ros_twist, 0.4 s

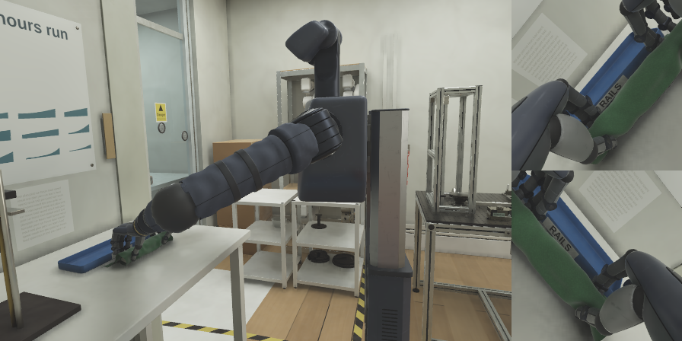R 643 -31 31, 37 -5 -93, 91 20 35, 20, tips 23 23 125, 21 60 126, 9 56 127, -13 50 122, -28 51 109. L 660 121 32, 38 -4 -93, -84 42 -36, 18, tips 22 -24 126, 20 -60 127, 3 -55 128, -14 -49 122, -28 -49 110. Base. Camera 0 976 421, 26 -95 -14, -97 -26 -4

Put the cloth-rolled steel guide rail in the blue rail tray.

right_twist: {linear: {x: 0.071, y: 0.019, z: 0.058}, angular: {x: -0.08, y: -0.60, z: -0.03}}
right_gripper: {position: 0.005}
right_thumb: {thumb_x: 0.000, thumb_y: 0.000, thumb_z: 0.000}
right_index: {index_x: 0.000, index_y: 0.000, index_z: 0.000}
right_middle: {middle_x: 0.000, middle_y: 0.000, middle_z: 0.000}
right_ring: {ring_x: -0.001, ring_y: -0.002, ring_z: -0.001}
right_little: {little_x: 0.000, little_y: 0.000, little_z: 0.000}
left_twist: {linear: {x: 0.077, y: 0.017, z: 0.060}, angular: {x: -0.09, y: -0.62, z: -0.02}}
left_gripper: {position: 0.004}
left_thumb: {thumb_x: 0.000, thumb_y: -0.002, thumb_z: -0.004}
left_index: {index_x: -0.002, index_y: 0.004, index_z: -0.002}
left_middle: {middle_x: 0.000, middle_y: 0.004, middle_z: -0.001}
left_ring: {ring_x: 0.000, ring_y: 0.000, ring_z: 0.000}
left_little: {little_x: 0.000, little_y: 0.000, little_z: 0.000}
cmd_vel: {linear: {x: 0.000, y: 0.000}, angular: {z: 0.000}}
